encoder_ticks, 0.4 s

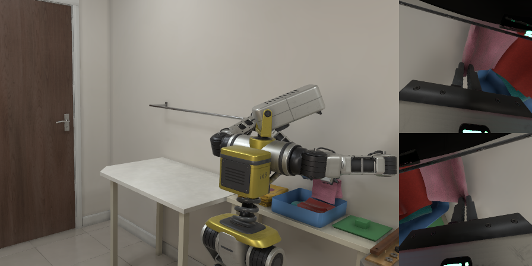R joints 89 35 -102 114 24 -74 3, 550 -96 174, 85 3 -53, 53 2 85, 6. L joints 109 7 -123 103 41 -73 28, 545 3 175, 85 3 -53, -53 -2 -85, 10. Torso joints 398. Base. Camera -1134 -793 649, 71 69 -16, 70 -71 4
3056,2447,891,3347,2325,1206,2080,6,3284,2123,652,3218,2517,1221,2368,10,398,0,0,2048

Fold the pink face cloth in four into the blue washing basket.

3056,2447,891,3347,2323,1205,2081,5,3284,2123,651,3218,2518,1220,2367,7,398,0,0,2048
